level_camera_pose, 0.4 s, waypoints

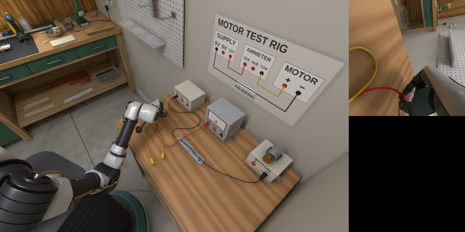R -80 713 621, 56 77 31, -55 6 84, 3, tips 15 33 124, 16 57 126, 7 44 66, -10 41 59, -22 41 53. Base. Camera 767, -2 76 65, 100 3 0
R480678405556577531445506584003t500500500i500500500m500500500r500500500l500500500 B500500500

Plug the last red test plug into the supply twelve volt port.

R483677407555576533444505583000t501506498i501494498m500500501r500501499l500500499
